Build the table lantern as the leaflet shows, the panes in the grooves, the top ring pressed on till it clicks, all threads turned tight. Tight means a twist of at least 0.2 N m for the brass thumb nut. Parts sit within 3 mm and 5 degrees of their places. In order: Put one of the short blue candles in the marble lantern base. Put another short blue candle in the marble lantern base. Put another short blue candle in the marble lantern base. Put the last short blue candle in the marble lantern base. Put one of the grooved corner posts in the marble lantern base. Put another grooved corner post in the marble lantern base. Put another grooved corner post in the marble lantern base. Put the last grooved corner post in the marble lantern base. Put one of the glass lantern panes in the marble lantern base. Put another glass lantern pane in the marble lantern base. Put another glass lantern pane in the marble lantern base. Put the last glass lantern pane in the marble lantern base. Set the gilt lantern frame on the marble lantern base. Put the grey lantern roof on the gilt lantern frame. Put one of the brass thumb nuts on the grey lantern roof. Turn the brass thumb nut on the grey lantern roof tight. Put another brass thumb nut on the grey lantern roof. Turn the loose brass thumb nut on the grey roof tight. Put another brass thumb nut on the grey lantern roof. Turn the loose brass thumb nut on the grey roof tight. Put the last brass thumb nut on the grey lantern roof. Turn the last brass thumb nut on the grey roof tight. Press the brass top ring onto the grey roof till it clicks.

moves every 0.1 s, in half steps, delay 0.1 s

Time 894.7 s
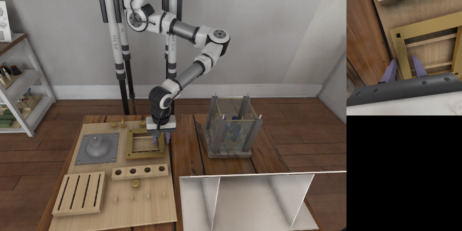C542 R489658382499600500401499488037e546577449

hold
hold
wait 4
R500474500
R501446502
R504412500
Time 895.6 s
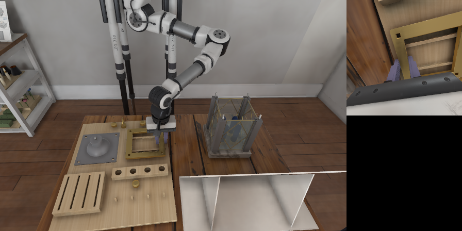C542 R489657382499600500401499488023e546576449

R512396500e510454517
R536394501500502500500
R566404504
R587412508500502500500
R596412507501502502500
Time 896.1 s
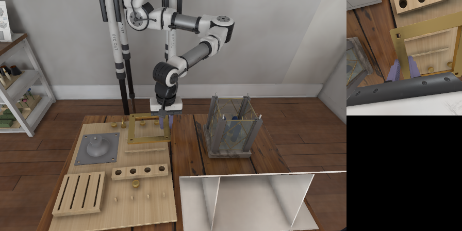C542 R496634383500600500401500489023e549564455

R600414507500502500500
R600414507500502500500
R603418507500502500500e504470549
R605420506500504500500
R610432508
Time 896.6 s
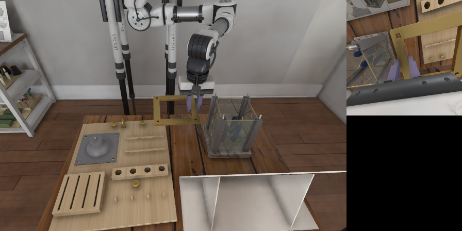C542 R521612384500600499400500491023e552552469

R617442508500502500500
R623460509500502500500
R625472508498504501500
R626480510
R623486509500502500500
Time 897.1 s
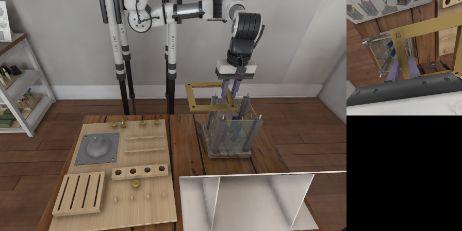C542 R551599385500600499400500495023e552548476

R603496507500502500500
R576508505500502500500
R544530503
R521544499
R506536499
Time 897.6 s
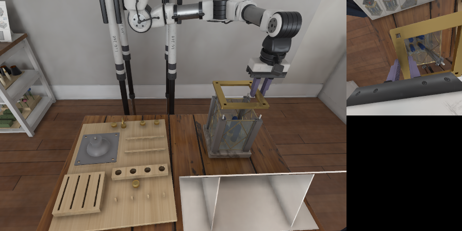C542 R574599386500600498400500496023e552550475

R502516499
R498502501
hold
hold
hold
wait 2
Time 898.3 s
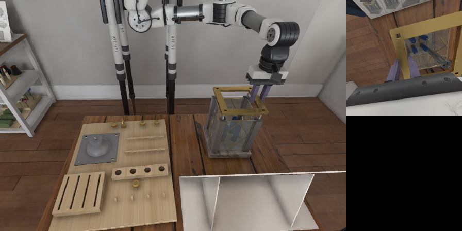C542 R575604386501600498400501496023e552552475

hold
R497508499499502503500
R497516499
R497520499
R498518501
R498518501
R500518500
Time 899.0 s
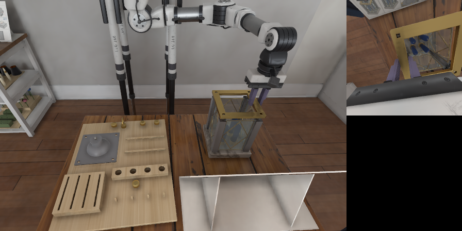C542 R575608386500600498400500497023e553554475

R500520500
R498518501
R498510501
hold
hold
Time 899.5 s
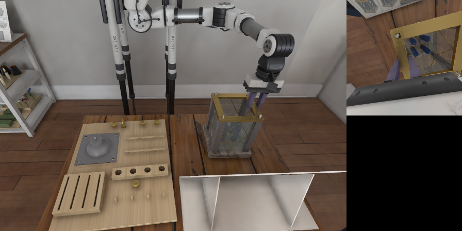C542 R575612386499600498400499497023e553557475

R500504500501500497515
hold
hold
hold
hold
hold
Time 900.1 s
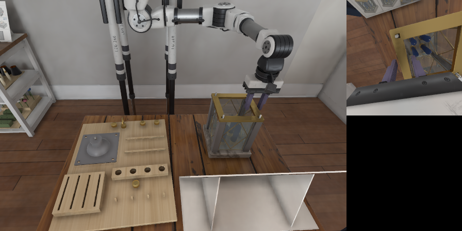C542 R575613386500600499400500497038e553557475

hold
hold
R497476499
R490452499500500500528
R467448497
R443466495
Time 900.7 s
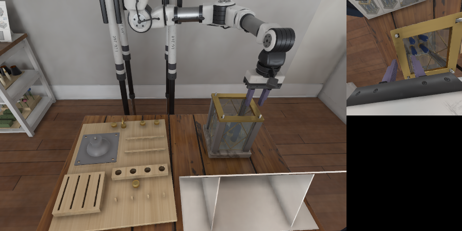C542 R573607386500600498400500497038e553554475

R409484490500498500500e500498504
R382496488
R368502487501498502500
R365502487501498502500
R362506486
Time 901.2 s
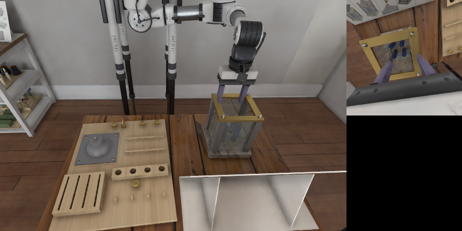C542 R547604384500600499400500496066e552552475

R362512486500498500500
R365520487
R367526486499498503500
R367534486499498503500
R370540486
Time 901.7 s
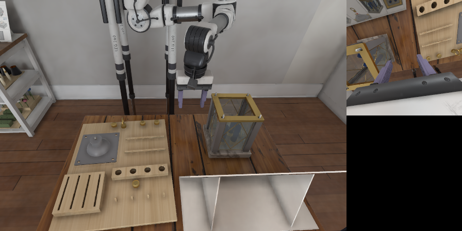C542 R512609381499600499400499494066e551551466

R371544488500498500500
R370542486
R368542487501496502500
R370542486e460526407
R371542488
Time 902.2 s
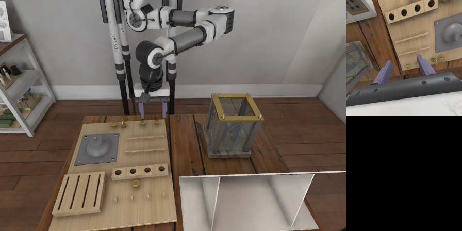C542 R479620379499600500400499491066e544554445

R370542486498498501500
R368542487
R369542489499498503500
R371542488
R375542487500498500500
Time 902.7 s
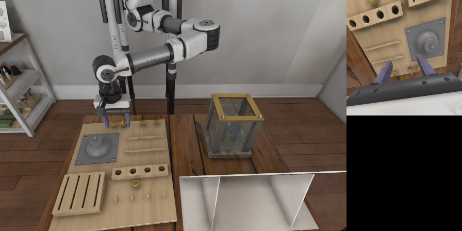C542 R446630376498600500401498490066e528560421

R390536490500498500500
R416528493
R453514496
R480506498
hold
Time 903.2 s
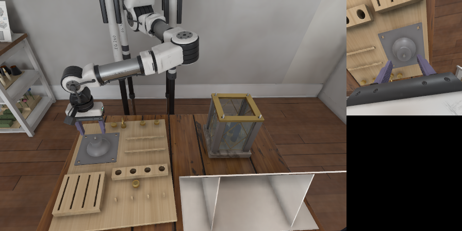C542 R425637375499600500401499489066e509565406

hold
hold
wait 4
R502526499e497520499
R503550498499498498500e494532499
R503564501
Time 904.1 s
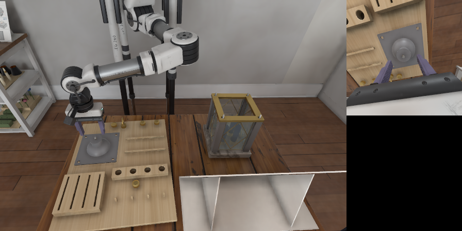C542 R425639374498600500401498489066e509566406

R500556500500500500500
R500538500
R500514500
hold
R500498500500500500460
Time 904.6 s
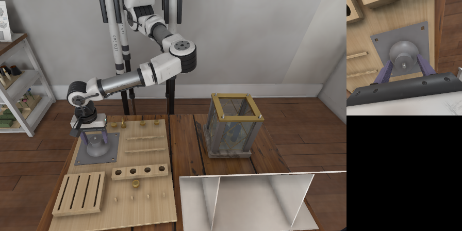C542 R425650374499600500401499488066e508573406

R500500500500500500460
R500500500500500500460
hold
R500500500500500500460
R500500500500500500490
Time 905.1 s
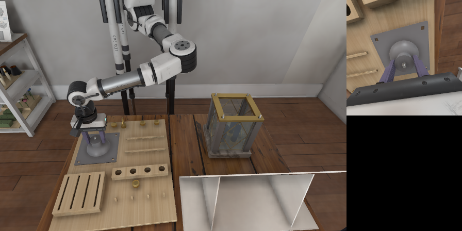C542 R425650374499600500401499488046e508573406

R500500500500500500490
R500500500500500500490
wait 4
R502474499
R502446499
R509416499
R521402504
R550410505
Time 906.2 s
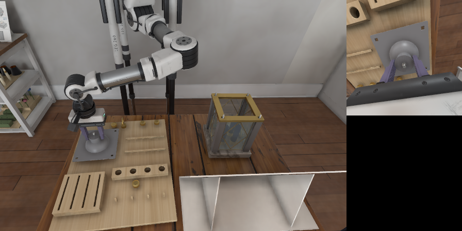C542 R426642374499600500401499488046e510568406

R574430506
R600444509499502498500
R612444511
R619442511500502500500e578478581
R621444513500502500500e571480585
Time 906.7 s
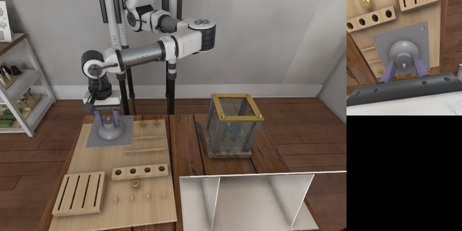C542 R445624376499600500401499489046e525557418

R621446513500502500500
R621446513
R619444514500502500500
R621444513
R619446511500502500500
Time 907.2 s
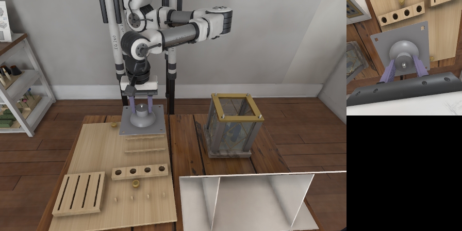C542 R475611379499600500400499491046e542552441

R621446513502502499500
R621446513501502497500
R621446513499502498500e517492567
R621452513500502500500
R622458515500502500500
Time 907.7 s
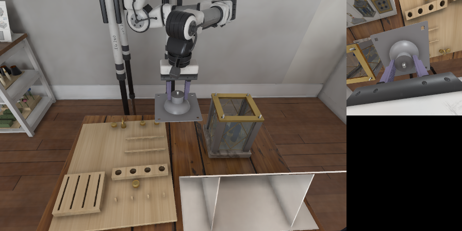C542 R506598381500600499400500493046e549548461

R623466514500502500500
R626472514500502500500
R628478513500502500500
R626484514
R611490512500502500500
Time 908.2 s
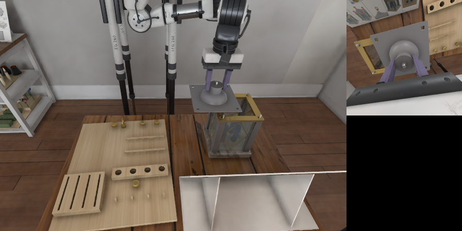C542 R538590384499600499400499495046e551547473

R591496510
R557516505
R530532503
R510528501
R503510501499500498500
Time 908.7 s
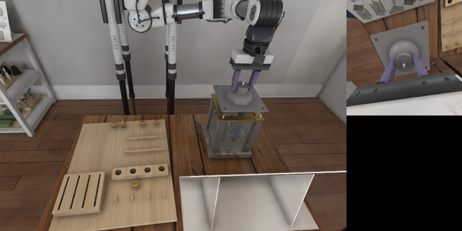C542 R558593386499600499400499496046e552550475

hold
hold
R500496500
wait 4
R497506502
R495514503501502502500
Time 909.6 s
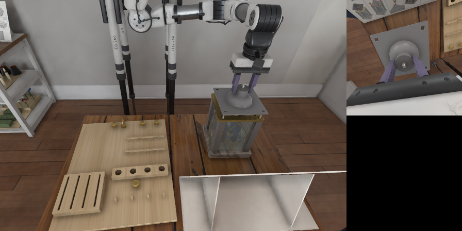C542 R559594386500600499400500496046e552550476

R495520503
R498516501
R500516500
R500516500
R498508501
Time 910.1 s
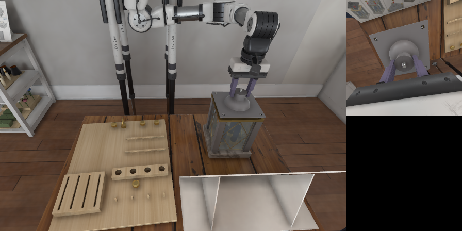C542 R558599386499600499400499497046e553553476

R498500501
hold
hold
hold
R500500500500500500517
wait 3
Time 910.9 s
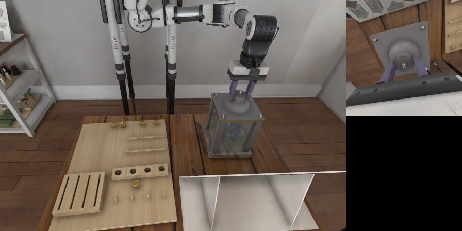C542 R558601386499600499400499497046e553554476

hold
hold
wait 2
R500476500
R498452501500500500481
R496440498
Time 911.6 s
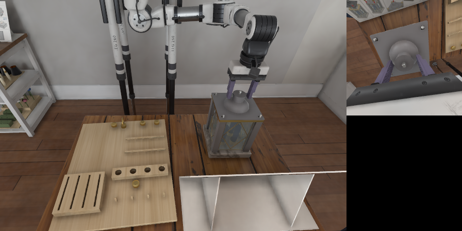C542 R558600386499600500400499497063e553553476

R489448493e493462493
R470466481e491456485
R447486467
R423508451
R408526442500498500500
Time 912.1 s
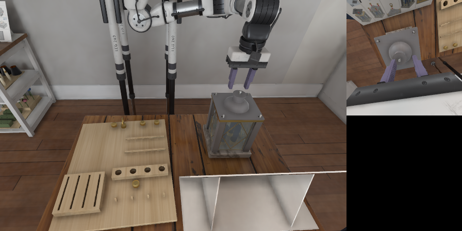C542 R552589383499600499400499497044e551544473

R403546437
R404560439499498498500
R405568441
R406570443500498500500
R407570444
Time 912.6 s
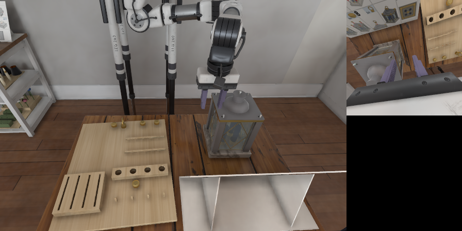C542 R528601368500600500400500496044e548548457

R409572443
R409574443498498501500
R409574443
R409574443
R407572444
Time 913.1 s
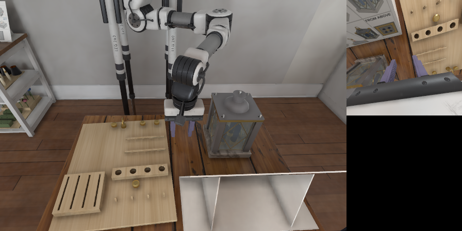C542 R505619354499600500400499494044e541556437

R408572446499498498500
R410572445
R410574445
R413572446498498501500
R425560454
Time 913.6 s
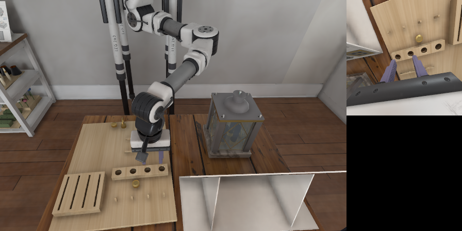C542 R481638340500600500400500493044e526566418

R444546466
R468526482
R486510492
hold
R502498499500500500500
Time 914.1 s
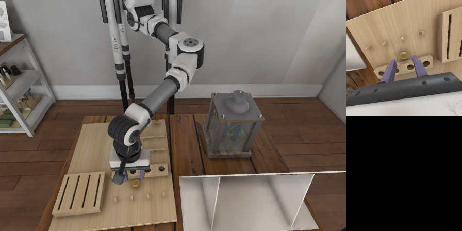C542 R469648333499600500400499492044e515572410

hold
hold
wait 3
R500522500
R502544499
R500556500
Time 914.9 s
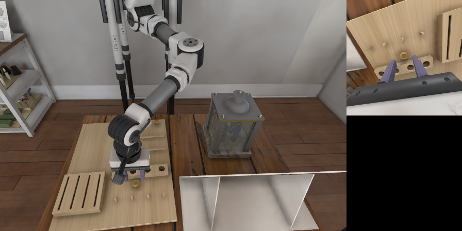C542 R469649333499600499400499492044e515572410

R500550500
R500530500
hold
R499500498497500499500
R500500500498500501460
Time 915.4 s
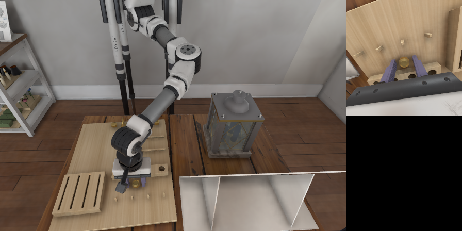C542 R469658333499600500400499492044e513577409

R500500500500500500460
R500500500500500500460
hold
R500500500500500500466
hold
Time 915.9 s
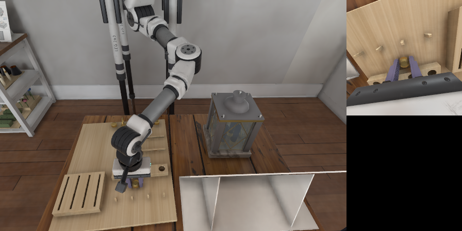C542 R469658333499600499400499492026e513577409

hold
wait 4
R501474502e507494503
R504448502500496500500
R523426507500484500500
R547422516500470500500
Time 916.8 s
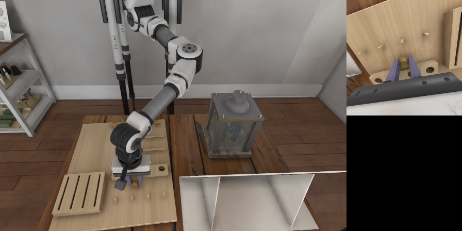C542 R469654333499600499400499491025e514576410

R574420525500452500500
R594426534500436500500
R606428538500428500500
R608430539501426502500
R608428539501428502500
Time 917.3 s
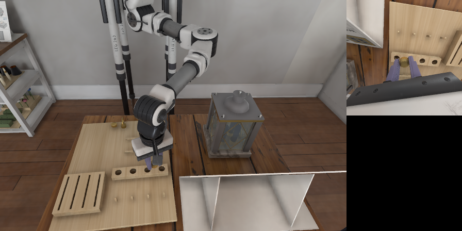C542 R488635340500600498414499449025e528565421

R608430539501428502500
R608430539502428499500
R607430540502426499500
R607430540502428499500
R608430539500428500500
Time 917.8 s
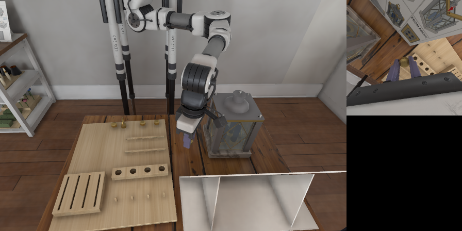C542 R515617349500600499462499408025e540555437

R609434541500426500500
R611440542500424500500
R615448542501422502500
R618456543501420502500
R620462543500418500500
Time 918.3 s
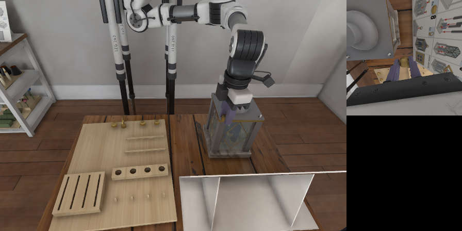C542 R544601359500600498527499404025e545546451

R616464544502420499500
R601470539502430499500
R582482530500444500500
R554508519499464498500
R531530512500480500500
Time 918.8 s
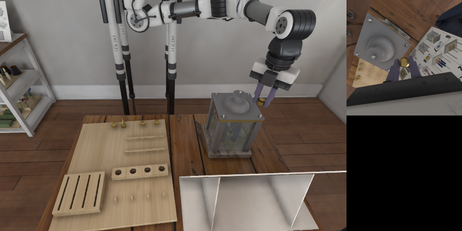C542 R571592369500600499579499439025e546542456

R512530504502492499500
hold
R499502498
hold
hold
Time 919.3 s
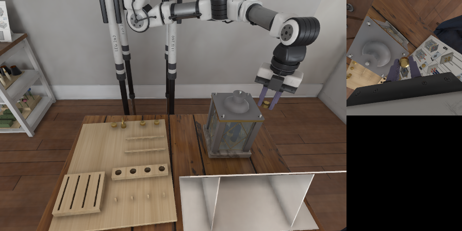C542 R575597370500600499585499447025e547544457

R500500500
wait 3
R500522500e504520507
R499542503497500499500e510526508
R499548503e509526511
R501536502
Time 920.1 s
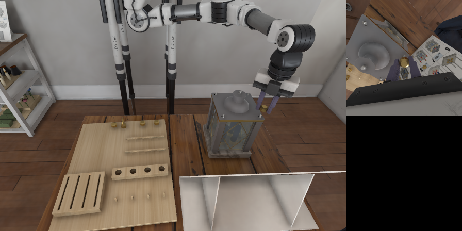C542 R575602370500600498585499447025e548547457

R499528498
R500522500
R500514500
hold
hold
R500506500502548499500
